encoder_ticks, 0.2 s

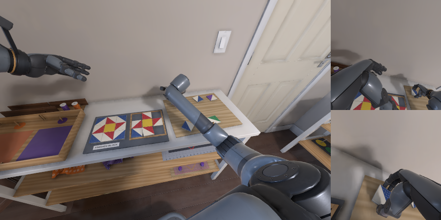R joints 28 32 -14 94 10 -86 50, 661 -330 50, 4 1 -100, 86 -51 2, 49, tips 17 14 124, 27 80 125, 6 80 124, -13 41 59. L joints 52 45 -9 90 -102 78 -122, 608 78 337, -7 -81 -58, -98 -3 17, 96, tips 17 13 122, 29 -106 123, 6 -107 125, -18 -107 121. Torso joints 590. Camera 128 -33 530, 67 -29 -68, -39 -92 0
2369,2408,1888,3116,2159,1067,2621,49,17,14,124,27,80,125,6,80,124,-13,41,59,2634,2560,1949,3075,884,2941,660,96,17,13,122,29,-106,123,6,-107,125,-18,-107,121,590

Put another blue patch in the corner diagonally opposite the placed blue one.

2330,2406,1881,3204,2111,1095,2639,34,17,21,123,27,77,125,6,77,123,-13,42,58,2635,2560,1948,3074,884,2941,659,96,17,13,122,29,-106,124,6,-107,125,-18,-107,121,590
